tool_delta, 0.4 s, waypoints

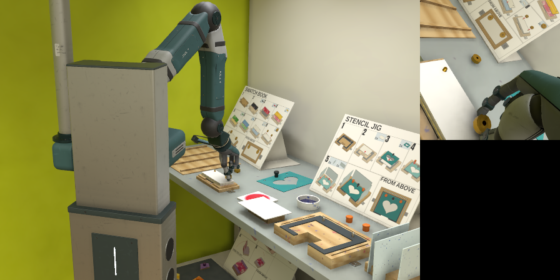R 71 641 1795, 0 100 0, 65 0 76, 4, tips 5 33 124, 25 59 125, 6 45 69. Base. Camera 683, 0 27 96, 100 0 0

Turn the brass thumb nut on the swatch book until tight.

R500500500500500500496t513510496i492492496m500500499 B500500500
